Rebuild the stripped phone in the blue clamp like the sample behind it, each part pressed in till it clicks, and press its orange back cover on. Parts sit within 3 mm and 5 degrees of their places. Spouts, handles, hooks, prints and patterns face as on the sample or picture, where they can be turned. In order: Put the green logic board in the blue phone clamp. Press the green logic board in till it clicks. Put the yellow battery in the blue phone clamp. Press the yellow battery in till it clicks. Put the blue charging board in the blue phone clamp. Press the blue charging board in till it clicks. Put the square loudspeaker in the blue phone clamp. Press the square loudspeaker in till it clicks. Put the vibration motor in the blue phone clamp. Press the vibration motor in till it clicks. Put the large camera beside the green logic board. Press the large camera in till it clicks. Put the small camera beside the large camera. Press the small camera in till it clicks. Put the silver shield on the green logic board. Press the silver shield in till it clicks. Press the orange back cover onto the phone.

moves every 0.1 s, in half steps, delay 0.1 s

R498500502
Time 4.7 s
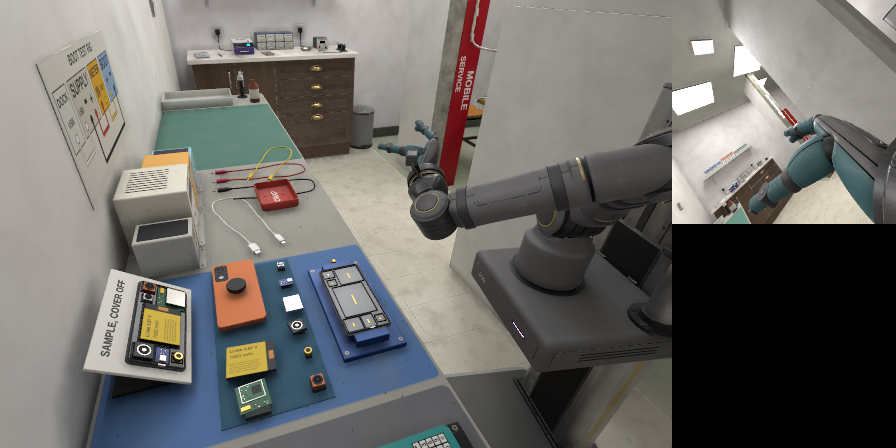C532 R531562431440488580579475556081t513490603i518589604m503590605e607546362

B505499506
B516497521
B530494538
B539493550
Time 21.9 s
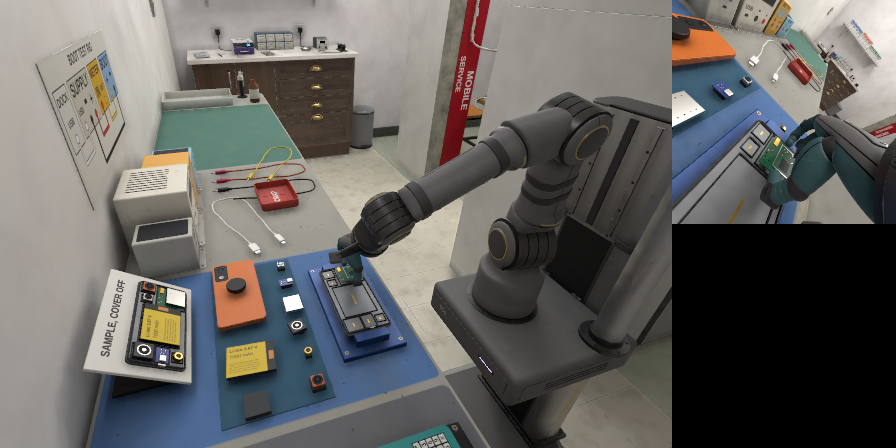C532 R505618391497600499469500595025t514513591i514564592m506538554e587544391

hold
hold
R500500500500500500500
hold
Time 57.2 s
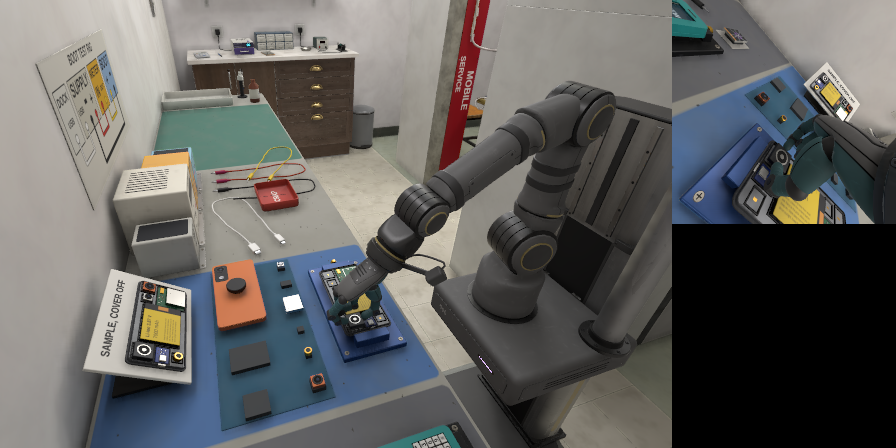C532 R506617360500600500405500468012t515522590i514556591m506538554e595542404

hold
hold
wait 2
Rt499501499i500497499
Rt500500501i500499500
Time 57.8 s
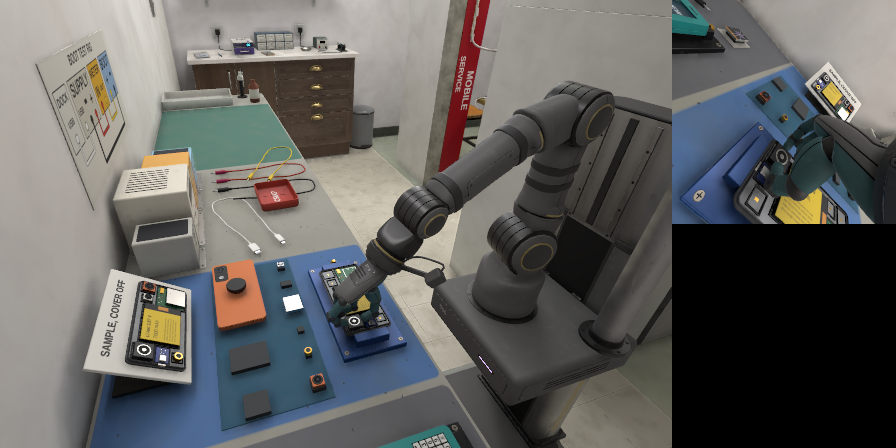C532 R506617360500600500405500467012t515522590i514557592m506538554e595542404

Rt500499500i500501500
Rt500498500i500502500
Rt500497500i500503500
hold
Rt500496501
hold
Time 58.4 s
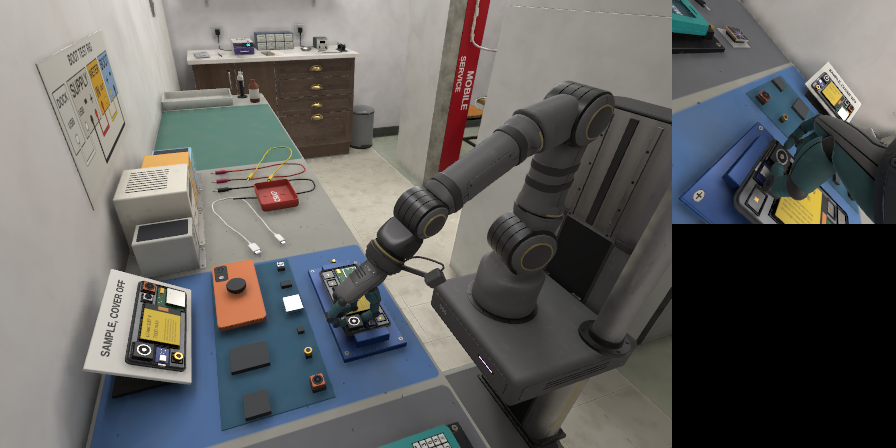C532 R506617360500600500405500468015t515521590i514560592m506538554e595542404

R500498500
R500496500t499496501i499501500
R500490500t499495501
R500486500
R500484502t500498500m500500501
Rt500501500m500499504
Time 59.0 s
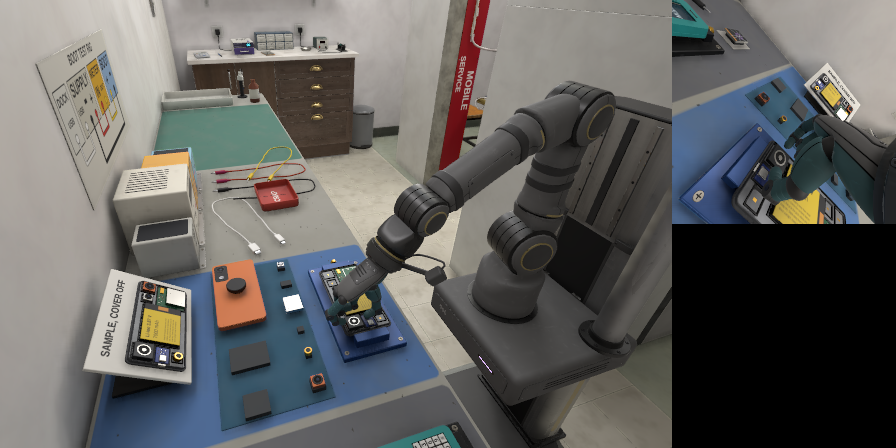C532 R506616360500600500405500467020t514516591i514560592m506538554e596542404

Rt500502500m500499506
Rm500499506
hold
Rm500500502
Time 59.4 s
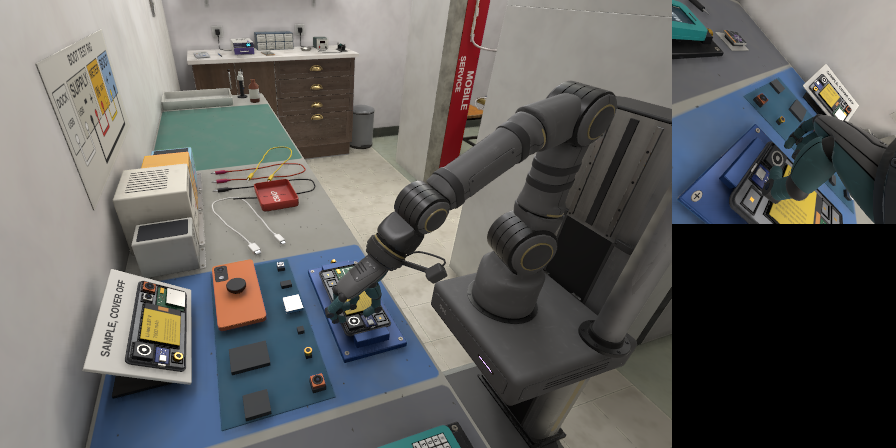C532 R506615360500600500405500467018t514518591i514560592m505536561e596542404

Rm500500501
hold
R498500500m500500501
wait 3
R498502500t500505500i500495500
hold
R498504502i501495500
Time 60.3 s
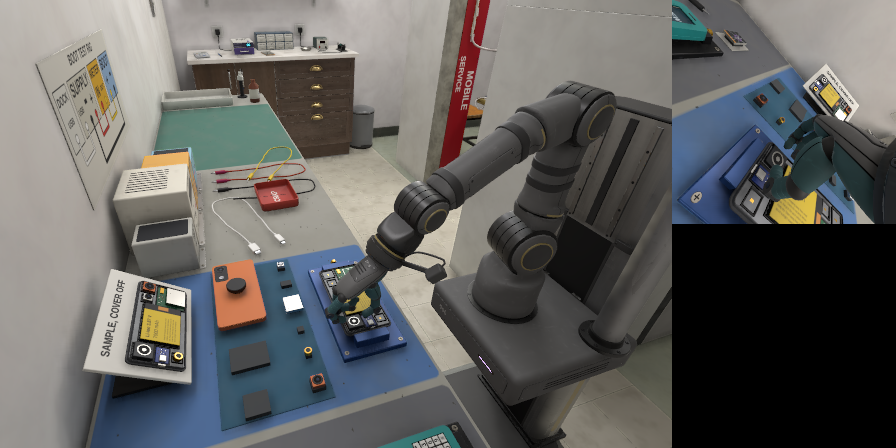C532 R506615360500600500405500467013t514522591i514557592m505536562e596542404

Ri501495500
R500504502t500501500i500495500
R500504502t500502500i500496500
R500508500t500503500
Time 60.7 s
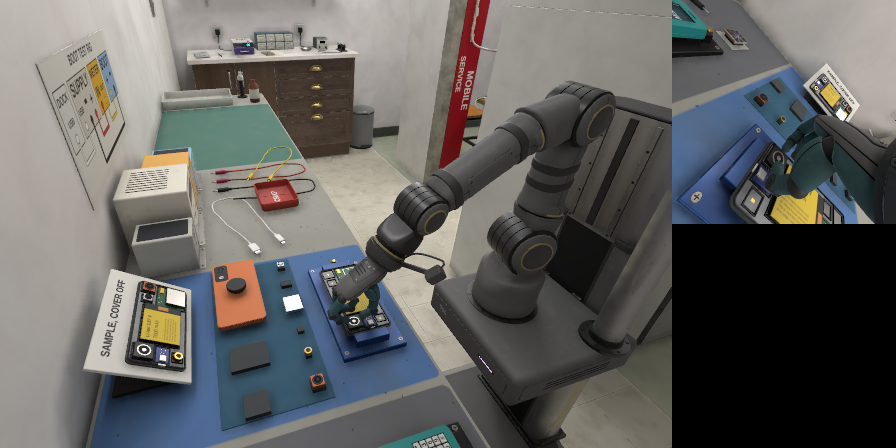C532 R506616360500600500405500467007t514524591i515552592m506536562e595542404

R500514500t500503500
R500522500t500500499i500499499
R500530502t501502499i501496499m500500499
R500534502t501504498i501494498m500500497
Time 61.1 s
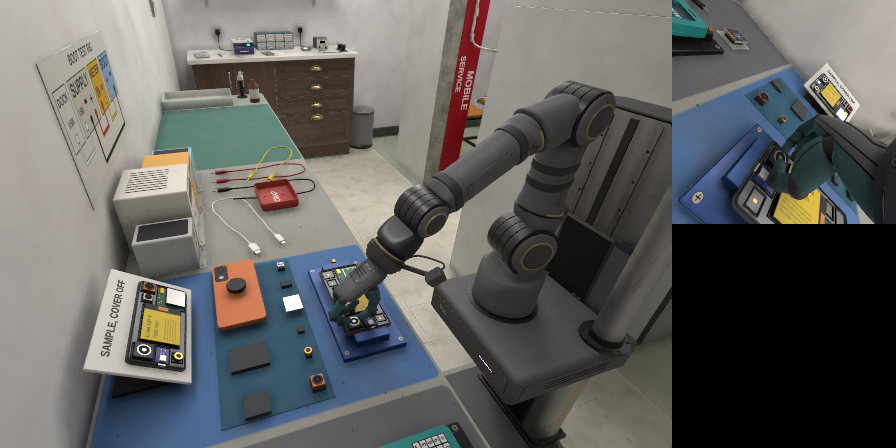C532 R506617360499600499405499468003t514527589i516549589m506536562e595542404

R500536502t501505499i501494499
Ri500498501m500500497
Rm500500497
R502528502t501500503i499503504
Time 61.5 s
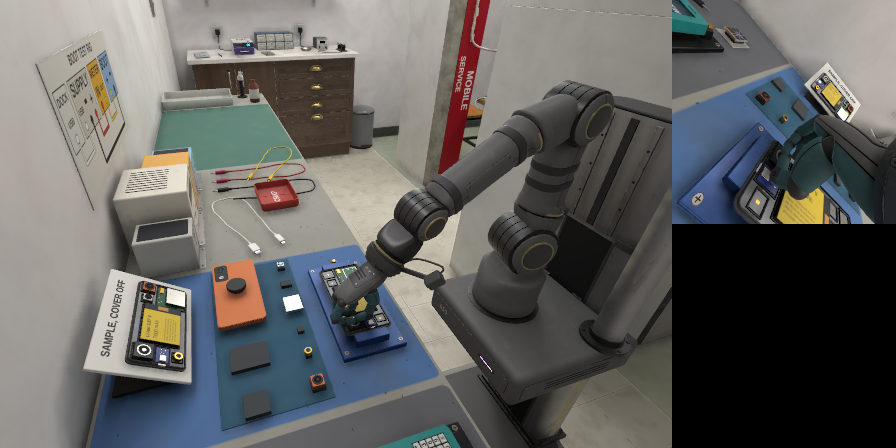C532 R506618359499600499405499468000t514531585i517543586m506536558e594542404

Rt501499504m500500497
Rt501498504i499504505
Rt501497504i499505505m500500498
R502516502
R502492502t500495505i498508505m500500502
R492478497t500494505i498510506m500500505
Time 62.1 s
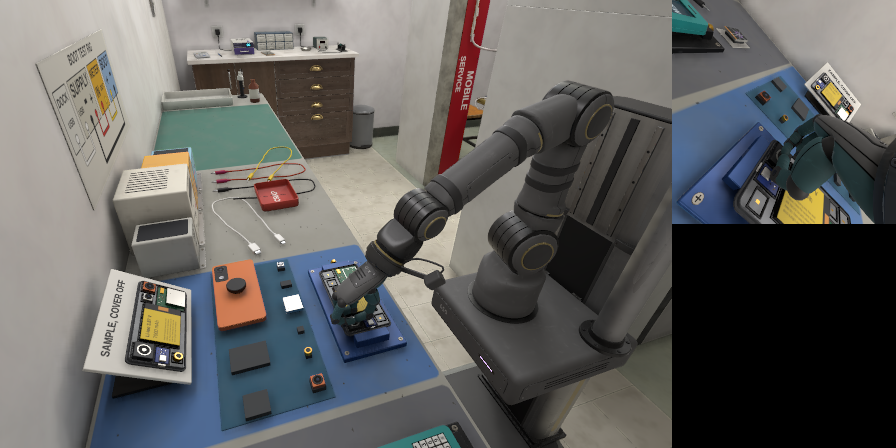C532 R506618360500600499405500468000t514532586i517544586m506536555e594542404

R476470488500500500500t500493504i498511505m500501506
R453474476t500495502i499507503m500500505
R435488465i499503501
R424502458
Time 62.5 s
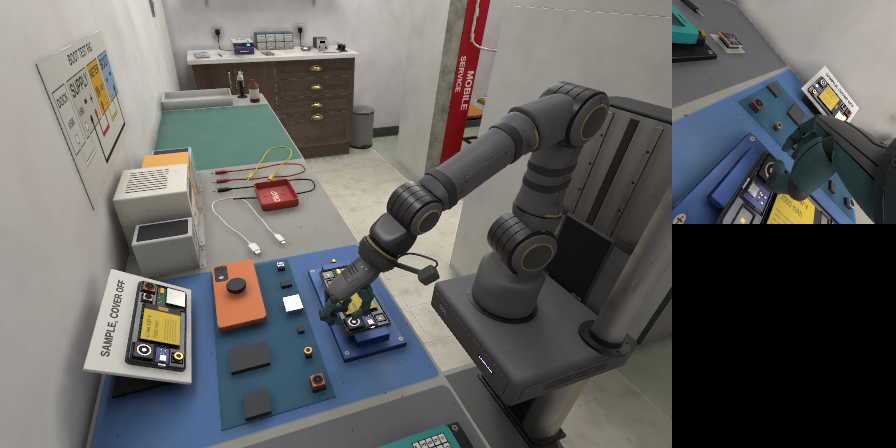C532 R500614356500600500405500468009t514524590i515555592m506536562e589542403

R424514458
R433520463
R451522474500502500500
R470518485
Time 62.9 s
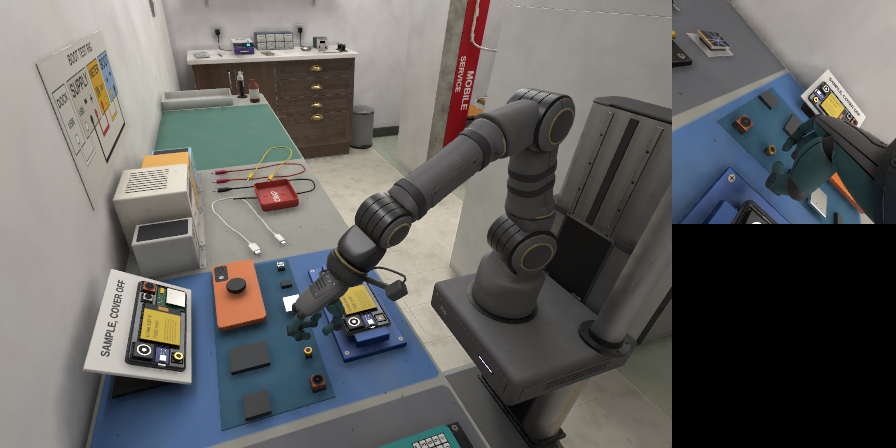C532 R489617350500600500405500468009t514524591i514555592m506536562e576544400

R485514494
R494510497
hold
hold
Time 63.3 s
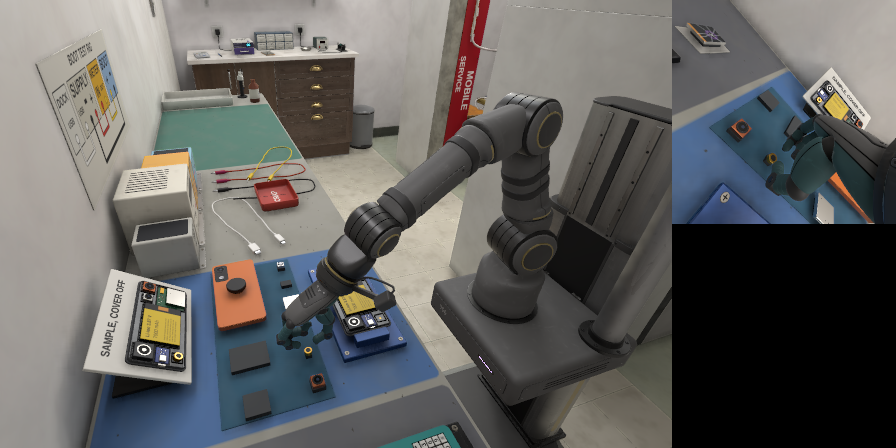C532 R487619349500600500405500468009t514524591i514555592m506536562e574545399

hold
hold
R500506498
R501512496
R501516496
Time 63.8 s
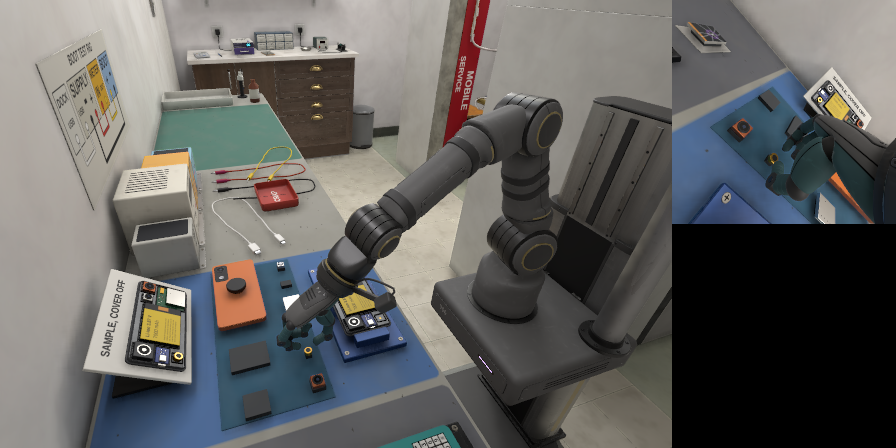C532 R487619349500600500405500468009t514524591i514555592m506536562e573545399

R500516498
hold
hold
R498502500
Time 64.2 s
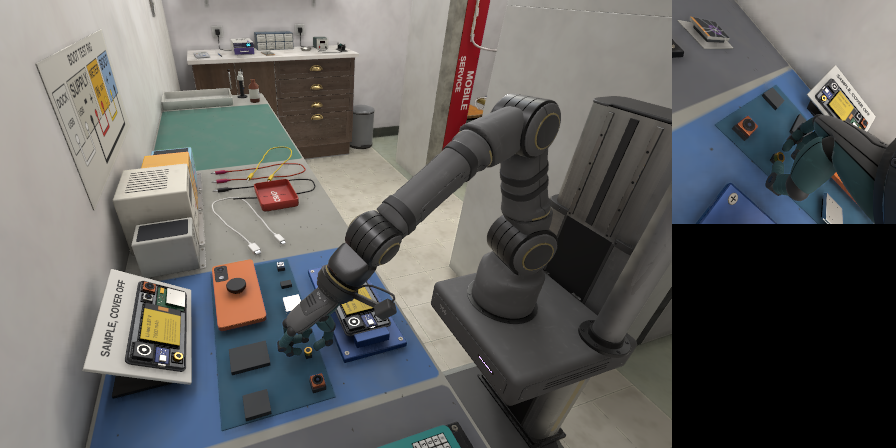C532 R488621348500600500405500468009t514524591i514555592m506536562e573545399

R498500500
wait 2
Rt500505500i501495500
hold
Ri501494500
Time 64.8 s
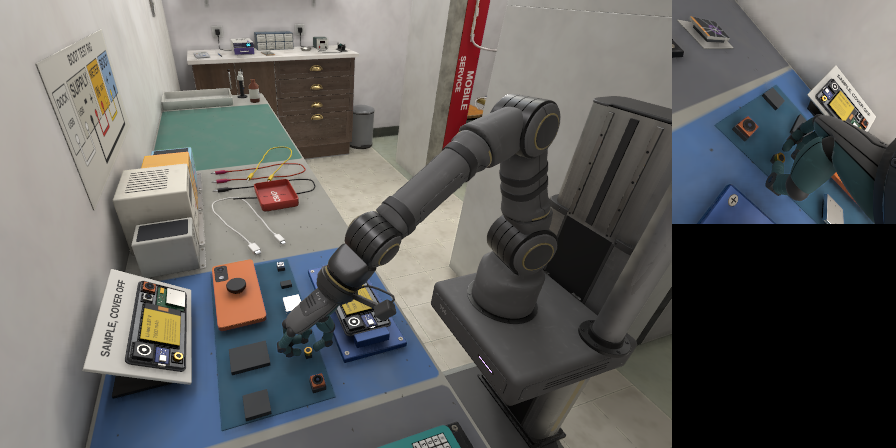C532 R487622348500600500405500468006t514526591i515553592m506536562e572545399

Ri500494500
Rt500497499i500499499
Rt500500499i500498498m500500499
Rt501502498i501497497m500500497
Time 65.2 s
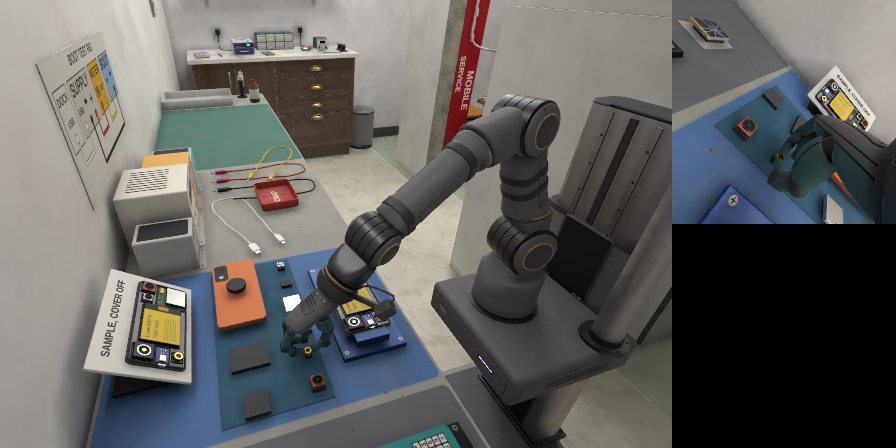C532 R487621348500600500405500468004t514526590i515549592m506536562e572545399

hold
R500496502t501503499i501496499m500500497
R500488500t500503499m500500497
R507480505
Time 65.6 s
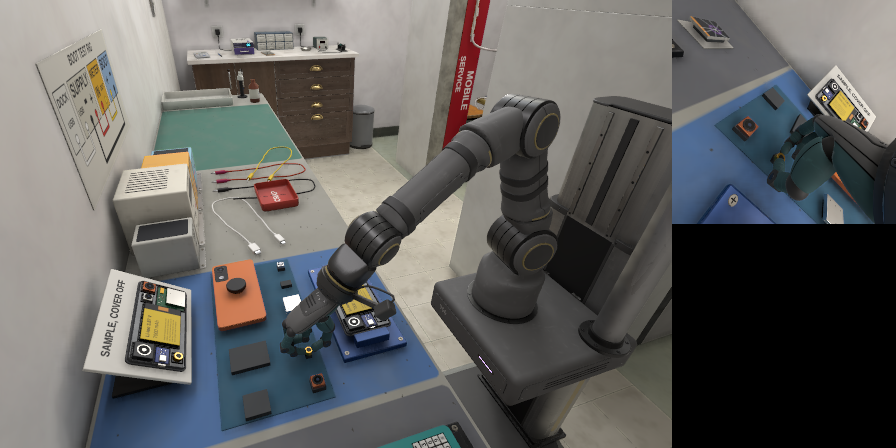C532 R488621348500600500405500468003t515527590i516548591m506536559e573545399

R521474511t500504499m500500497
R543472523i500496498
R567472535
R588474546m500501499
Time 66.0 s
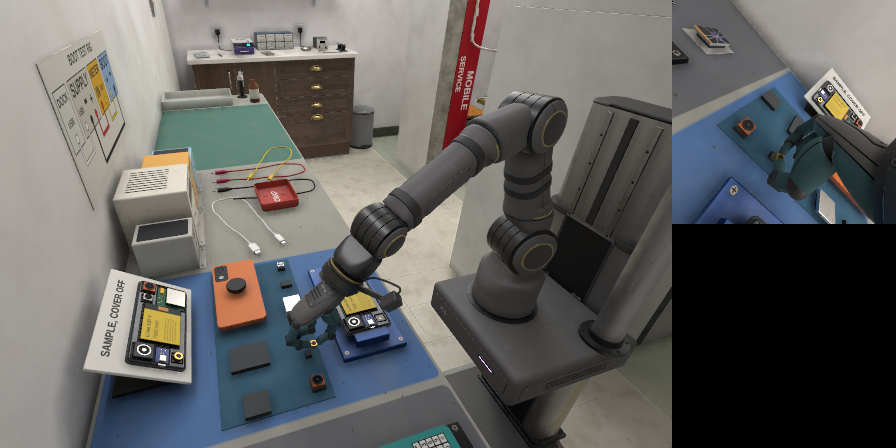C532 R492617350500600500405500468003t515527590i515548592m506536556e580543401

R601478552
R601484552
R594490549
R575496540
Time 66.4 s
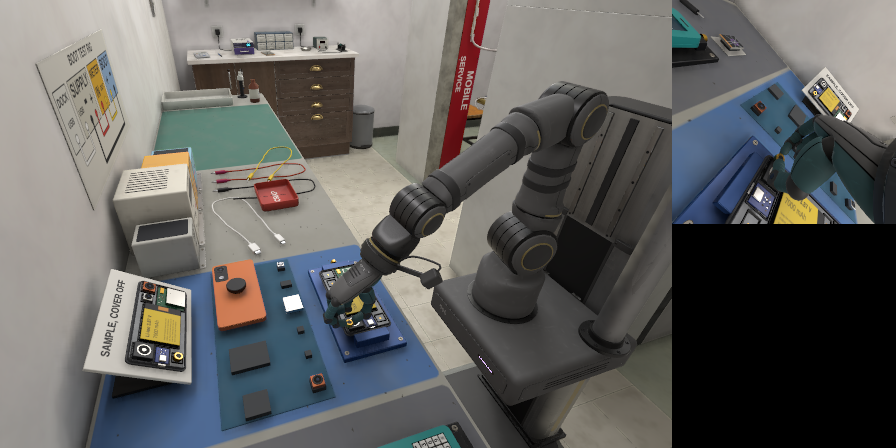C532 R508614358499600500405499468003t515527591i515548591m506537555e599542405

R554502529
R533504519
R519506511t500503499i500497499
Rm500500501
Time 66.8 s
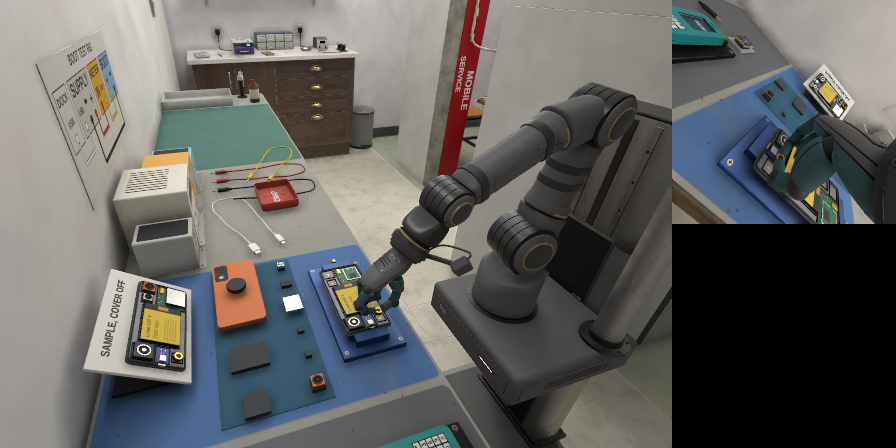C532 R517614363500600500405500468003t515527591i515548592m506537555e608544408

R502504502
R500502502500500500500m500500502
hold
hold
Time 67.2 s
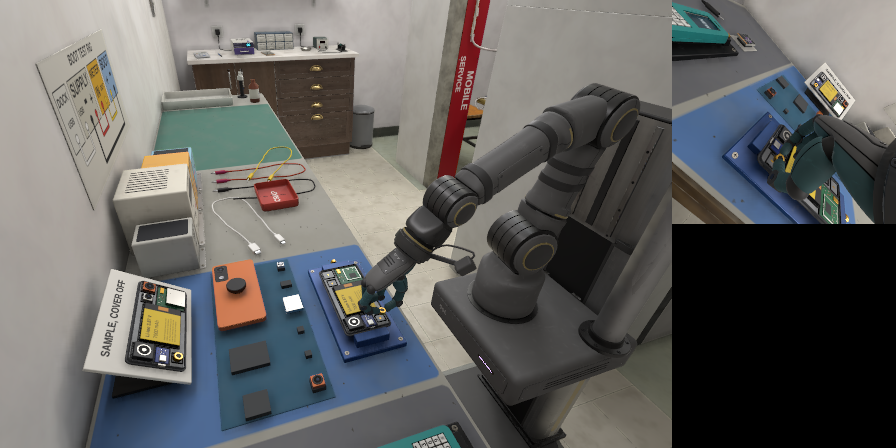C532 R517615363500600500405500468003t514527591i515548592m506537556e608544408

R498500500
hold
R496506499
R496512499
R496514499
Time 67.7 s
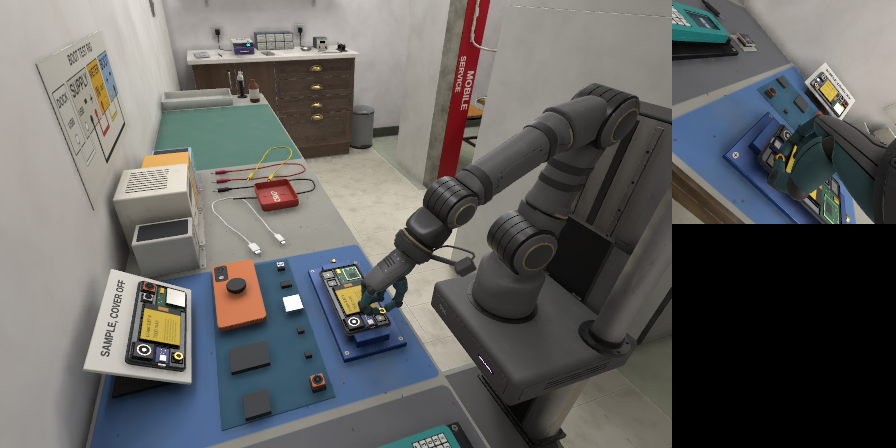C532 R517615363500600500405500468003t514527591i515548592m506537557e608544408

R498514500
R498510500
hold
hold
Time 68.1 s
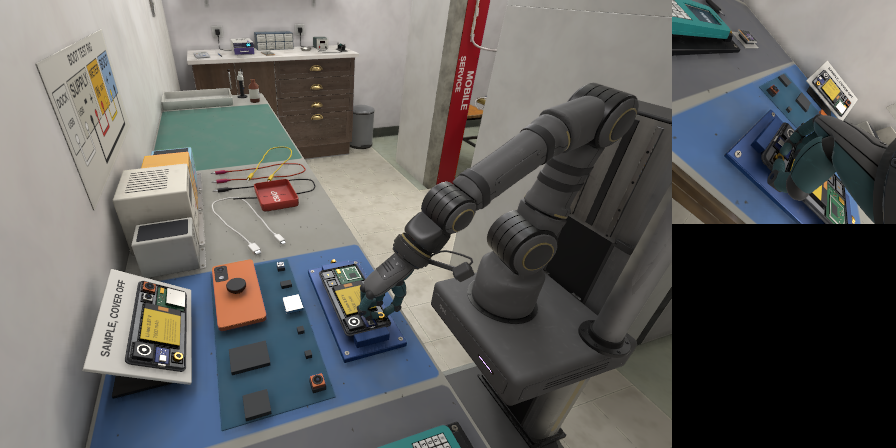C532 R517617363500600500405500468003t514527591i515548592m506537557e607544407

hold
Rt500501499i500499499
Rt500500501i500499500
Rt500499500i500501500
Rt500498500i500502500
Rt500497500i500503500
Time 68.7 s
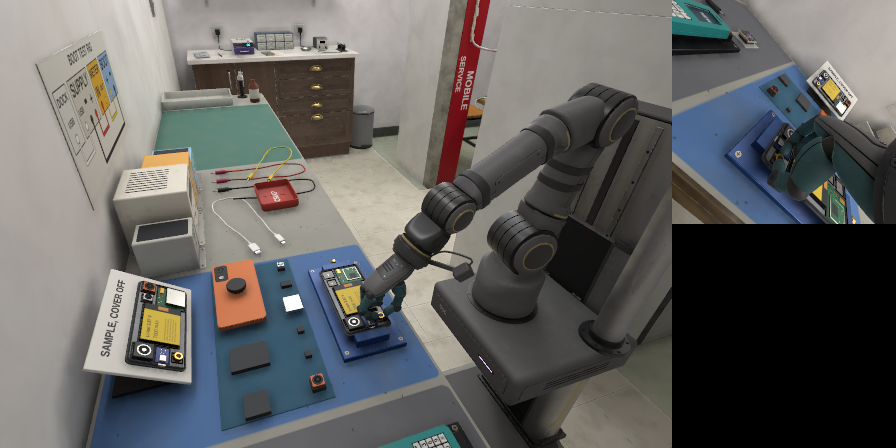C532 R517617363500600500405500468004t514527591i515548592m506537557e607544407

Rt500496500i499504500
Rt500498500
Rt501500500i499504501
R498498502t500501500
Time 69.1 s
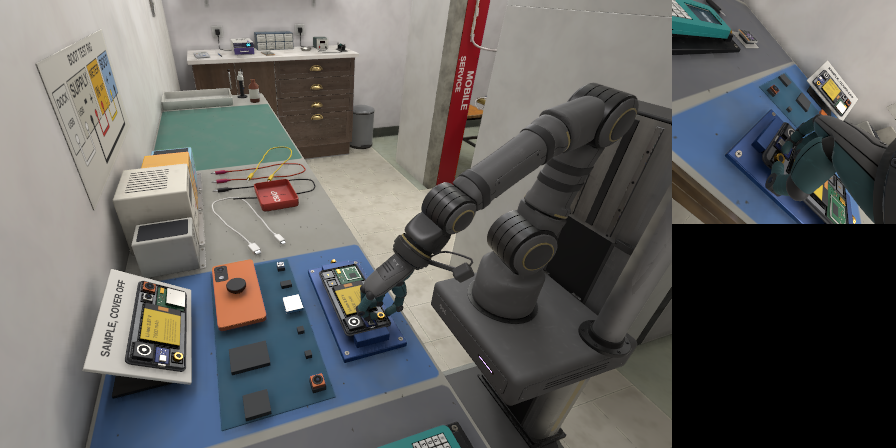C532 R517617363500600500405500468008t515524591i515551591m506537557e607544407

R498496502i499503501
R498492500i499503501
R498488500
R498490500i499503500m500500501
Ri500501500m500500503
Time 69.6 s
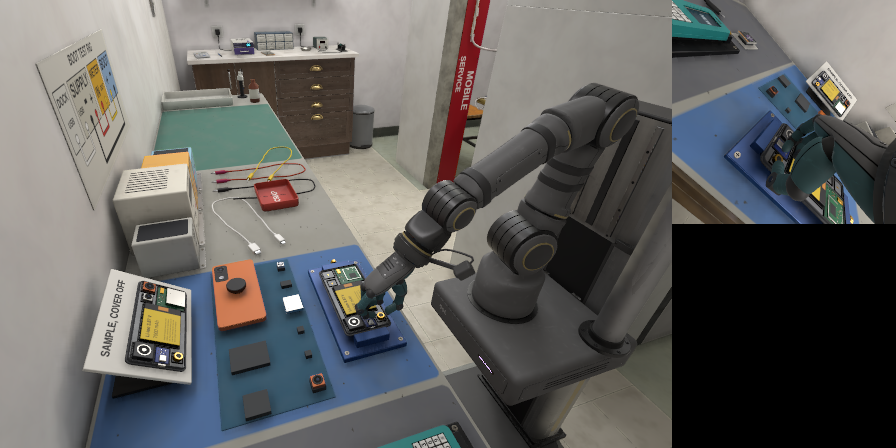C532 R517616363500600500405500468009t514524590i514554592m506537557e607544407

Rm500499504
R498498502i500499500m500500504
Rt500501500
hold
Rt500502500i500497500
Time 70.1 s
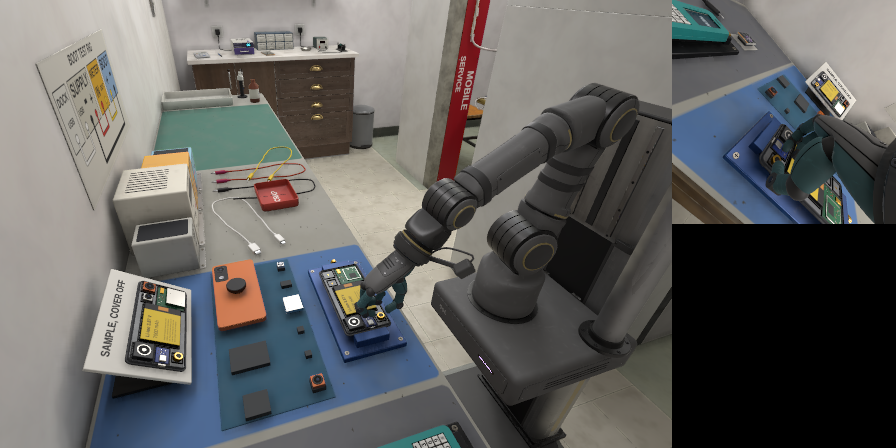C532 R517615363500600500405500468008t514525590i515554592m506537562e608544407

R500502502t500504500i500495500
Ri501495500
R502502502i500495500m499500501
R502502502t500502500i500497500
R500504502t500502500
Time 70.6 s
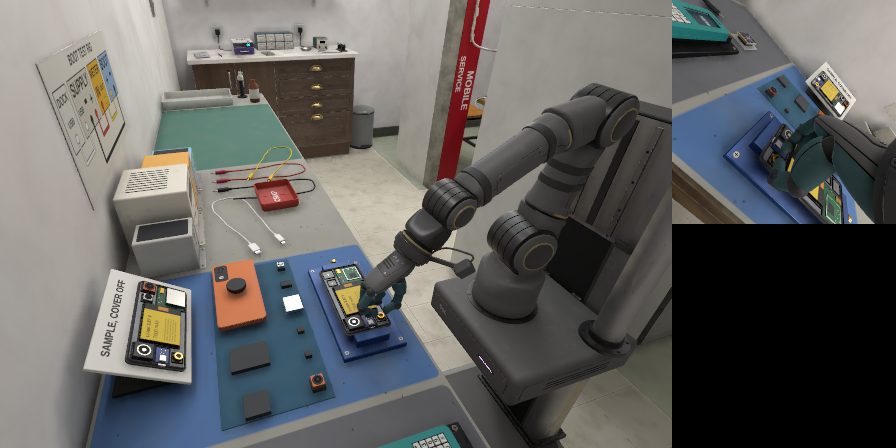C532 R517616363500600500405500468002t514529591i515548592m505537562e608544408

R500504502t500503500
R500510502t500500499i500497498
R500516502t501503498i501495497m500500498
R498522500t500500499i500499500m501500500
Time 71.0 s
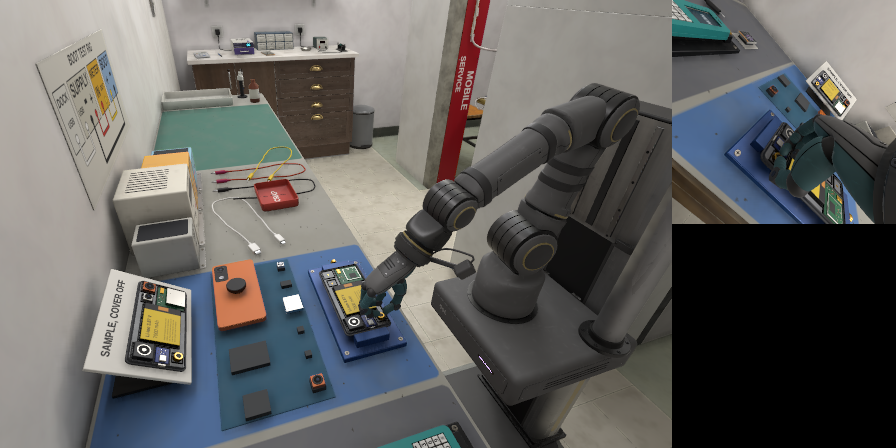C532 R518617364500600500405500468000t514530590i516546591m505537562e608544407

R498526500t500502500i500499500
R500530500t500504500i500498500m500500498
R500534502t501505499i501497499
Rt501505499
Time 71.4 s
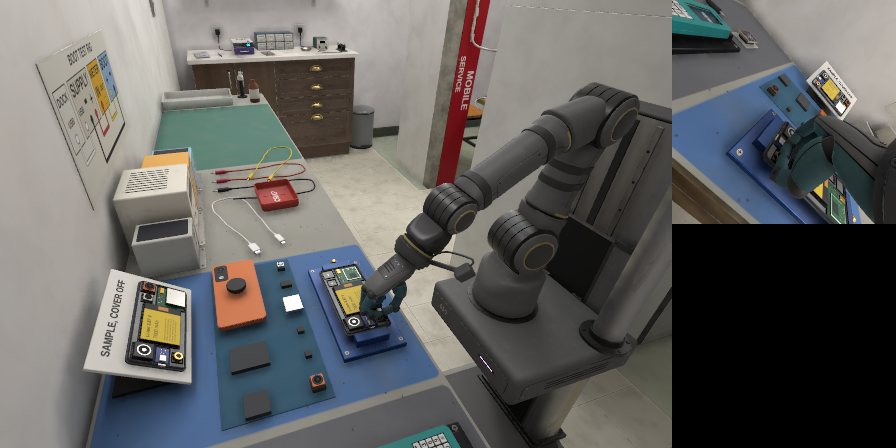C532 R517618363499600499405499468000t514532588i516544588m506537561e607543407

R500532502i500496500m500500497
R500530500
Rm500500497
hold
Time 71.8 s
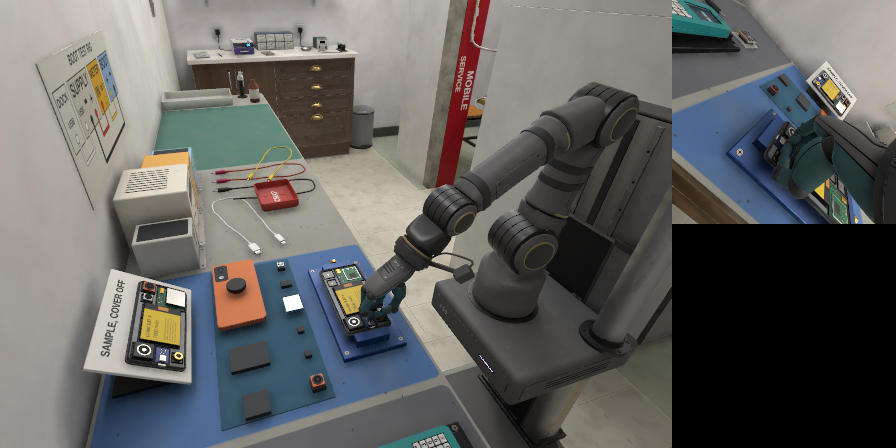C532 R517618363498600499405498468000t514533586i517543587m505537557e607543407

Rm500500497
R502516502t502503501i500499502m500500499
R502494502t501497504i499505504m500500502
R495480495t501491505i498512505m500500504
R481472481t500489504i497514504
